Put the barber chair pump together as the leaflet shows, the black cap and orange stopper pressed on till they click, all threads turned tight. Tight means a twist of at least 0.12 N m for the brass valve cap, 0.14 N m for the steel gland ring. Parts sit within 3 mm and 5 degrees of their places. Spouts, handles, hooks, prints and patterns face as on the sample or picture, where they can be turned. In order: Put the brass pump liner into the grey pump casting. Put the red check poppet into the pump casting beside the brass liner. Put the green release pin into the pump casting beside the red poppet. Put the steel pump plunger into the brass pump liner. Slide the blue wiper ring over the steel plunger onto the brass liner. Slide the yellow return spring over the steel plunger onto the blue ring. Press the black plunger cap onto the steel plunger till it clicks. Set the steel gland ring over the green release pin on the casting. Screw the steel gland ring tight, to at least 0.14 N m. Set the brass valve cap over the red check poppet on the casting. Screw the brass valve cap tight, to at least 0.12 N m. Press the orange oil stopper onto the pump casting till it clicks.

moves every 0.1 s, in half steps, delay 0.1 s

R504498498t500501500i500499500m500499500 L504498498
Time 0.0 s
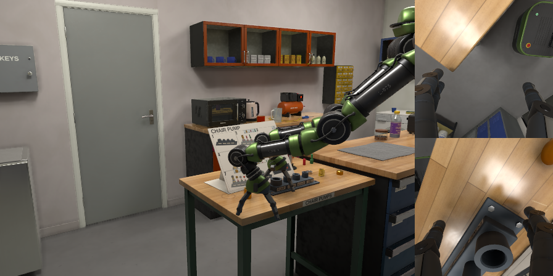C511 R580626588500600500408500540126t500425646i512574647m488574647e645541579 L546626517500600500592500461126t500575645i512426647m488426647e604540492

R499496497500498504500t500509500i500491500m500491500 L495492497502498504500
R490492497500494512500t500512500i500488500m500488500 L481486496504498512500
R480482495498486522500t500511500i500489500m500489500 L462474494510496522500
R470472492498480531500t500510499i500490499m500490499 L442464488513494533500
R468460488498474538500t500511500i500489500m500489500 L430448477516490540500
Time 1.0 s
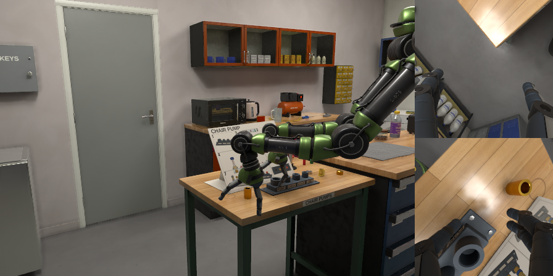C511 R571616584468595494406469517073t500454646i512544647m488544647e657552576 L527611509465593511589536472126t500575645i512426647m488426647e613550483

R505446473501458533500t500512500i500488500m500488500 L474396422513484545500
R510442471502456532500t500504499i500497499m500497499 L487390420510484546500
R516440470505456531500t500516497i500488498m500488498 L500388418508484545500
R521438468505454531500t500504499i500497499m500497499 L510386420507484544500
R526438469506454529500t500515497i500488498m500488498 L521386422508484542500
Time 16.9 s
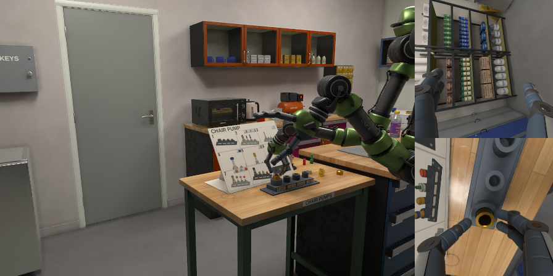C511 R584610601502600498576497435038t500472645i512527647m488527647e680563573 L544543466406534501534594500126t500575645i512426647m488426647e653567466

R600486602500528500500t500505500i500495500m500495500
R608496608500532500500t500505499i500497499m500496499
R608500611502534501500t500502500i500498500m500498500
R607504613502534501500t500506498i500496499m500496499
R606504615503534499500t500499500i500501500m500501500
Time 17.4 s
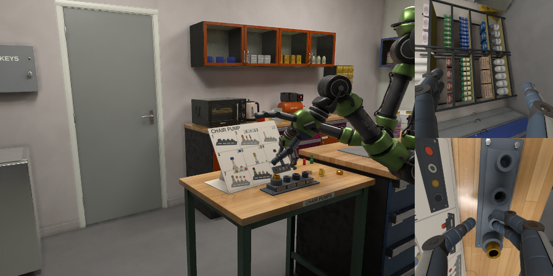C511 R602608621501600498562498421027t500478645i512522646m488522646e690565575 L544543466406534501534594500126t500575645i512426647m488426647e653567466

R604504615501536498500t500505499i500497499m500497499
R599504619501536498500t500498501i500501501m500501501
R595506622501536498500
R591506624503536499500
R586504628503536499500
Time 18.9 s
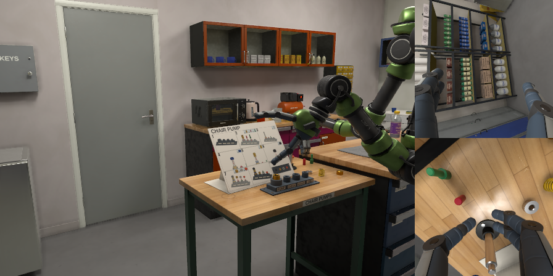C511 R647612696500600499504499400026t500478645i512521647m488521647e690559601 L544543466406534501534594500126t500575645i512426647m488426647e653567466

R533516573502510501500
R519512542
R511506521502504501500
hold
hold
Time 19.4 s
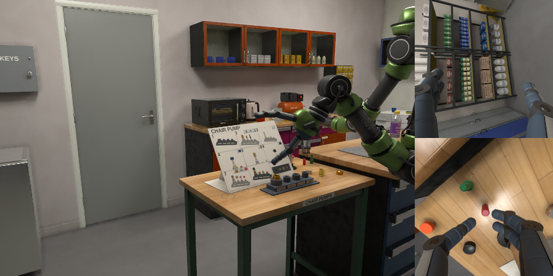C511 R652615708500600499498499400026t500478645i512521647m488521647e688553612 L544543467406534501534594500126t500575645i512426647m488426647e653567466

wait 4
R499498497
hold
hold
R500518496
R500538496
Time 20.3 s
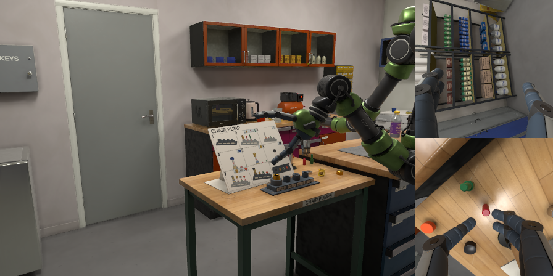C511 R652615708500600500498500400026t500478645i512521647m488521647e688553612 L544543466406534501534594500126t500575645i512426647m488426647e653567466

R501554494
R500554496t500504500i500495500m500495500
R500540496m500494500
R499522497501502498500t500505500i500494500m500494500
Rt500505500i500494500m500494500
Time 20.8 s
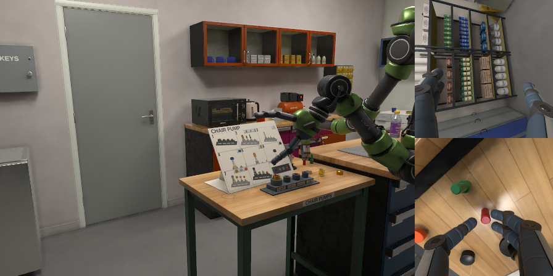C511 R652623708500600499498499400021t500481645i512518647m488518647e688553613 L544543466406534501534594500126t500575645i512426647m488426647e653567466

R501500498t500504500i500494500m500494500
Rt500505500i500494499m500494499
Rt500505500i500494499m500494499
Rt500501500i500499500m500499500
Rt500504498i500496499m500497499
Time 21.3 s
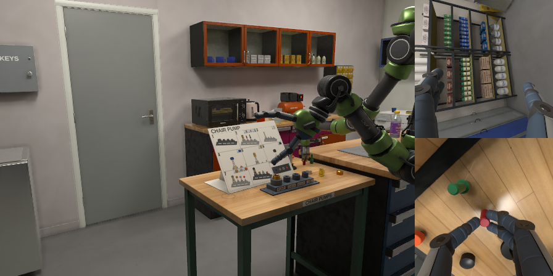C511 R652624708501600500497500400009t500486646i512512647m488511647e687552613 L544543466406534501534594500126t500575645i512426647m488426647e653567466

Rt500508496i500493497m500494497
R502498497t500511495i500491496m500491496
R502498497501498503500i500491496
Ri500490496
hold
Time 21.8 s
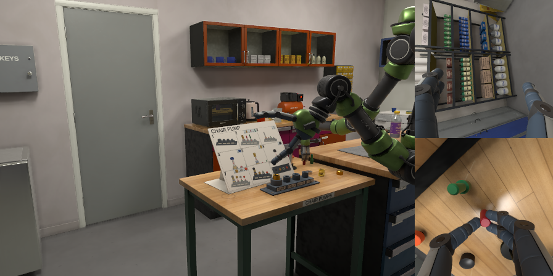C511 R652624708500600500497500400007t500487645i512511647m488510646e687553613 L544543466406534501534594500126t500575645i512426647m488426647e653567466

hold
hold
R503492499
R501486498
R500470496
R497454486
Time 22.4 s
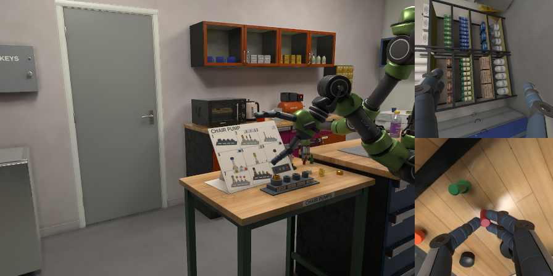C511 R652623708499600500498500400007t500487645i512511647m488510646e688553613 L544543466406534501534594500126t500575645i512426647m488426647e653567466

R482440464500498500500
R466434436500494500500
R451440406498490499500
R441450388498486499500
R435464375500484500500
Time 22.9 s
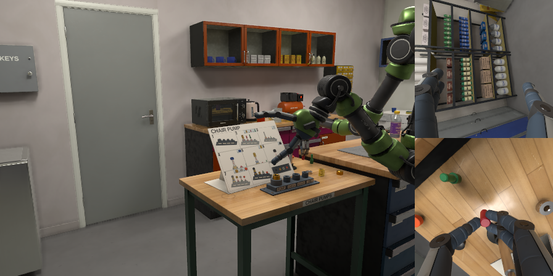C511 R647613699500600500501500400007t500487645i512511647m488510646e689557606 L544543466406534501534594500126t500575645i512426647m488426647e653567466

R431474370500482500500
R430482367500480500500
R430484367498478499500
R432488368498478499500
R432488368498478499500
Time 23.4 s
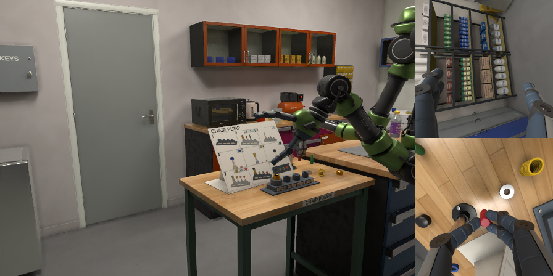C511 R633609674500600500514500401007t500487645i512511647m488510646e690562591 L544543466406534501534594500126t500575645i512426647m488426647e653567466

R430488367499476502500
R430488367499474502500
R429488369499474502500
R432488368498474499500
R431488370498472499500
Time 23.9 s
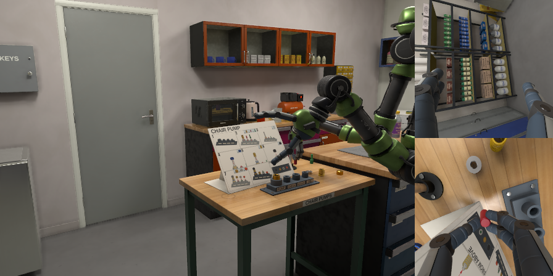C511 R619606649500600501529501404007t500487645i512511647m488510646e692565581 L544543466406534501534594500126t500575645i512426647m488426647e653567466

R432490368498472499500
R429490369499472502500
R431492370499472502500
R435494375499472502500
R440498385499474502500
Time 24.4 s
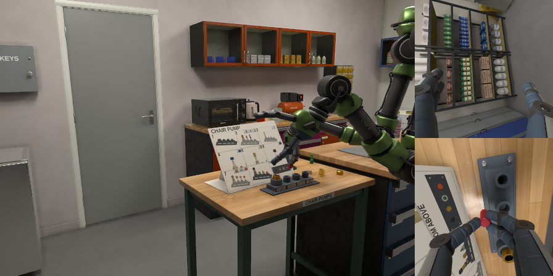C511 R606605624500600501546500411007t500487645i512511647m488510646e692566575 L544543466406534501534594500126t500575645i512426647m488426647e653567466

R451504406499480502500
R465510430497486501500
R479510457
R491506480500494500500
R497502493500498500500
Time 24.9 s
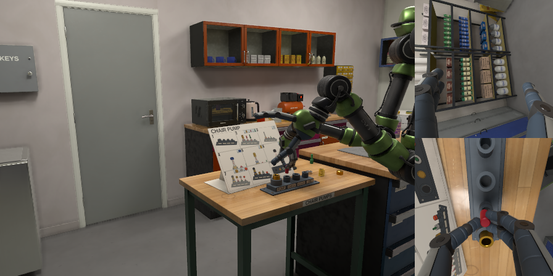C511 R597606609500600500556500417006t500487645i512511647m488510646e690565572 L544543466406534501534594500126t500575645i512426647m488426647e653567466

R501500498
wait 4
R503500502
hold
hold
hold
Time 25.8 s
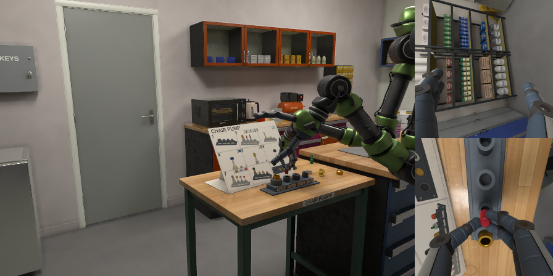C511 R597606608500600500557500418006t500487645i512511647m488510646e690565572 L544543466406534501534594500126t500575645i512426647m488426647e653567466

hold
R503500499
R503504499497500498500
R503510499495500497500
R503512499493500496500
R503514499
R503514499
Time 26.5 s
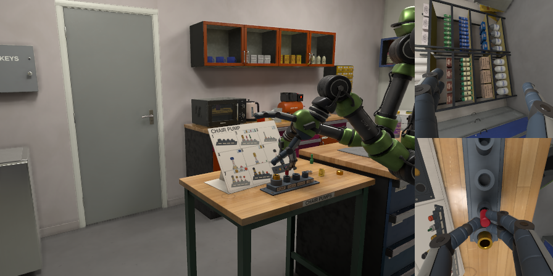C511 R597608608502600498557497418006t500487645i512511647m488510646e689565573 L544543466406534501534594500126t500575645i512426647m488426647e653567466

R503514499
R503514499
R503514499
R503516499
R502516501
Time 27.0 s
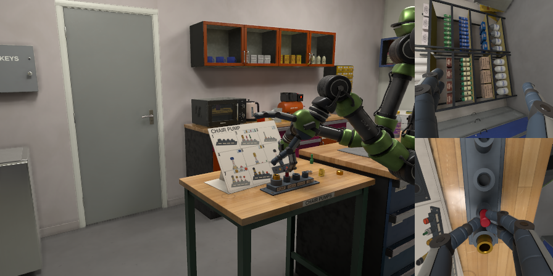C511 R597611608502600497557496418006t500487645i512511647m488510646e689565573 L544543466406534501534594500126t500575645i512426647m488426647e653567466

R502516501
R502514501
R503514499
R503514499
R503514499
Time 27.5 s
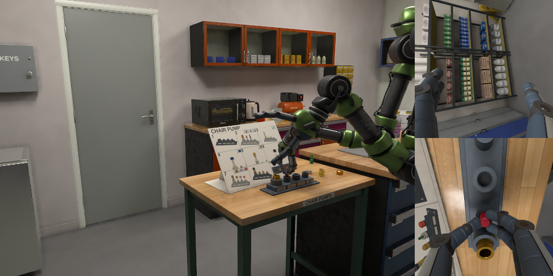C511 R597614608502600497557496418006t500487645i512511647m488510646e689565573 L544543466406534501534594500126t500575645i512426647m488426647e653567466

R503512499
Rt500508497i500489495
hold
hold
R502500501t500506498i500492497m500494498
